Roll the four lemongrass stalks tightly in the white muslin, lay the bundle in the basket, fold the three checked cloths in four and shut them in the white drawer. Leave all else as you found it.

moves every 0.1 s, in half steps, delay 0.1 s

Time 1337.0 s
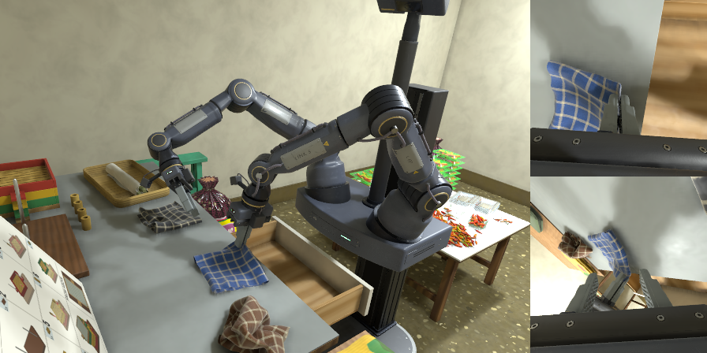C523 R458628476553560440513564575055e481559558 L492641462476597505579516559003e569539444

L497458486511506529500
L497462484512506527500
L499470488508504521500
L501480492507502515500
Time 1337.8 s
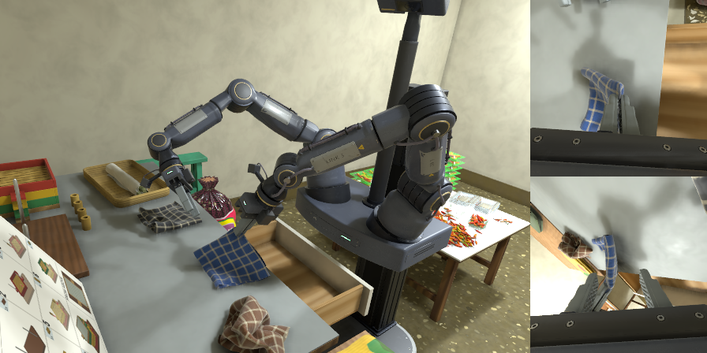C523 R458628476553560440513564575055e481559558 L490630457452586517576531558003e584537434

hold
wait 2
R511500495502502500491
R519504488502504500500
R530506479504506500500
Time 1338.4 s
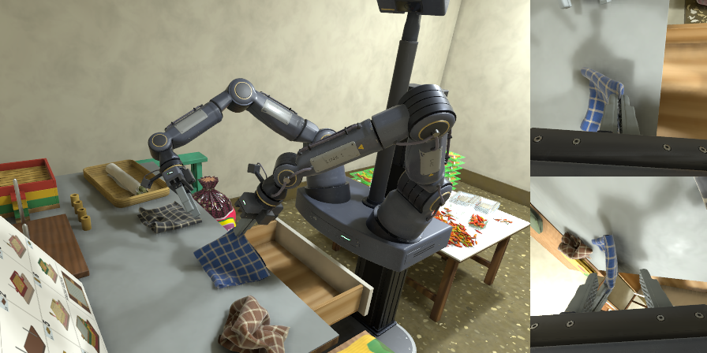C523 R459628476553560440514564576055e481559558 L490630457452586517576531558003e584537434

R536508475504508498500
R539508471504508498500
R539508471504508498500
R539508473504508498500
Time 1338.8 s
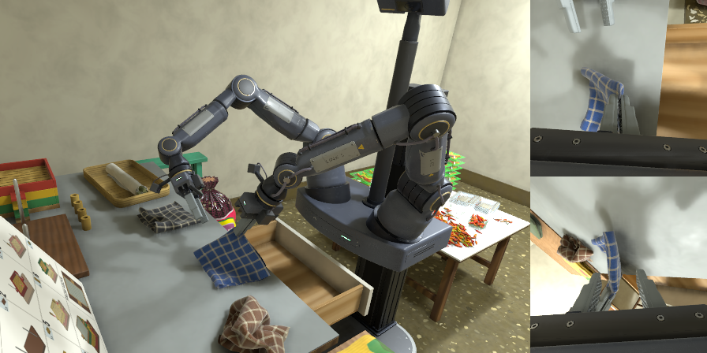C523 R466630470550561439518561577046e483556557 L490630457452586517576531558003e584537434

R539508473504510498500
R537510471504508500500
R535514471504506500500
R531522471
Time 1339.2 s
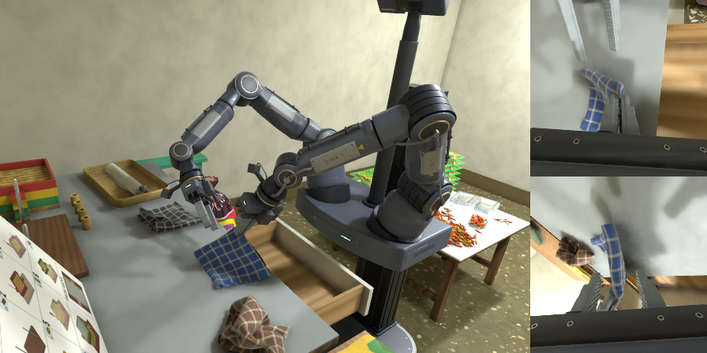C523 R473632464547563438523559577046e485553554 L490630457452586517576531558003e584537434

R525526472
R525528472
R525528472
R523526472
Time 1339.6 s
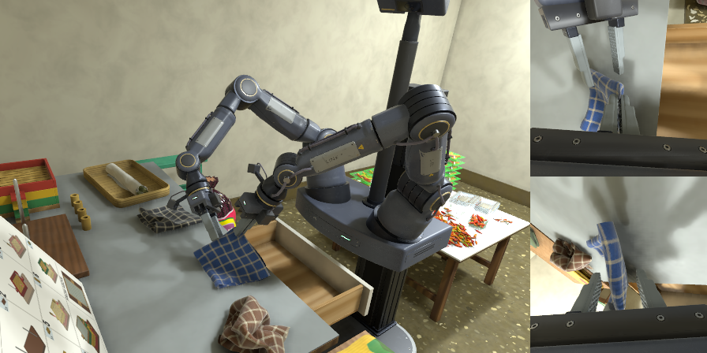C523 R479638458547563438524558578046e484555550 L490630457452586517576531558003e584537434

R520526474
R516518481
R511512489500502500500
R507504495
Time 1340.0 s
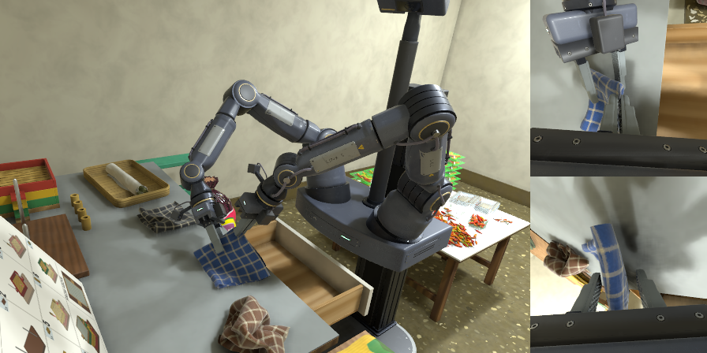C523 R482643453546563438524558578046e483558546 L490630457452586517576531558003e584537434

hold
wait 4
R500500502
hold
hold
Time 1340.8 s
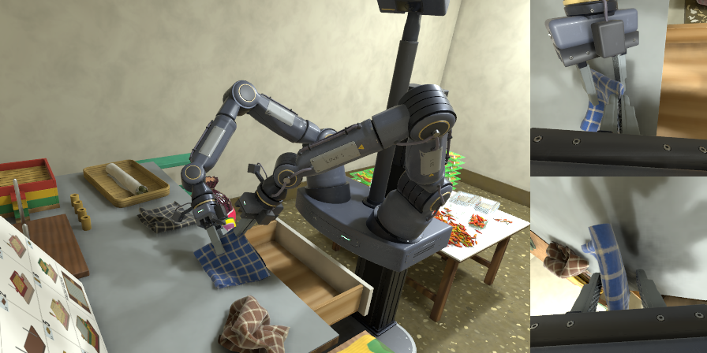C523 R482643453546563438525558577046e483559545 L490630457452586517576531558003e584537434

hold
R502498500500500500492
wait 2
R502498502500500500492
hold
